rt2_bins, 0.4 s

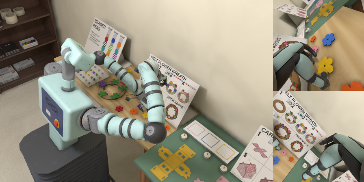R 436 -282 360, 0 0 -100, 100 0 0, 61, tips 13 -11 103, 13 89 104, 5 37 63. L 488 -136 19, 1 -3 -100, -24 97 -3, 33, tips 13 -8 92, 13 -71 93, 5 -36 62. Base. Camera -312 -993 1253, 48 57 -66, 77 -64 0

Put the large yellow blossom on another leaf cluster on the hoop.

0 128 128 128 128 128 128 63 128 128 128 128 128 128 128 128 128 128 129 126 128 128 127 150 128 128 128 128 128 128 128 128 128 128 128 128
